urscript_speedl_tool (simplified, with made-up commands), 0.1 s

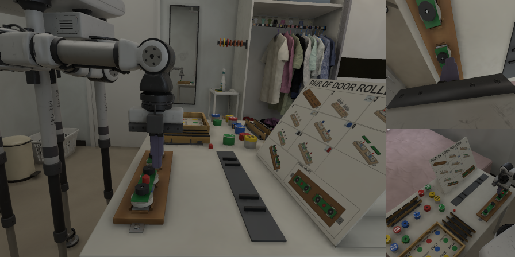R -73 201 474, 0 100 0, 100 0 4, 0. Base. Camera 274, 1 25 97, 100 -4 0

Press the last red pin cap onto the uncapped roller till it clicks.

speedl(in_tool([0.206, 0.107, 0.002, 0.00, 0.00, 0.00]), a=5)
rq_move(185)
set_base([0.000, 0.000, 0.00])
